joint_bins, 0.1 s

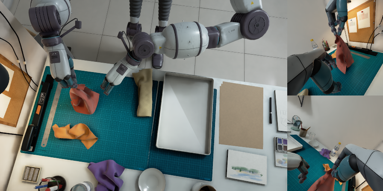R joints 30 27 -6 121 31 -77 11, 673 -230 244, 21 13 -97, 95 20 23, 0, tips 21 47 152, 25 67 154, 9 56 78. L joints 60 32 -75 112 19 -52 65, 601 -114 110, 5 -33 -94, -91 38 -18, 55, tips 22 -20 153, 30 -95 155, 6 -96 154. Torso joints 529. Base. Camera 924 78 1038, -29 -3 -96, -14 99 1

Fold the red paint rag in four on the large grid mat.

131 127 127 128 128 125 129 0 128 128 128 128 128 128 128 128 128 123 131 133 127 129 139 133 105 128 132 128 128 126 128 128 128 128 128 128 128 128
